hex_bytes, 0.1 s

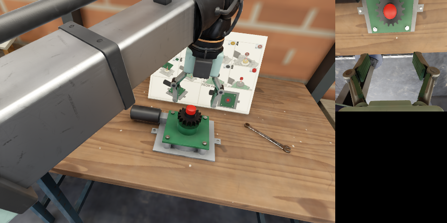R 85 288 360, 0 100 0, 99 0 -16, 80. Base. Camera 512, 4 68 74, 100 -6 0

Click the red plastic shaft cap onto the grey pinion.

done
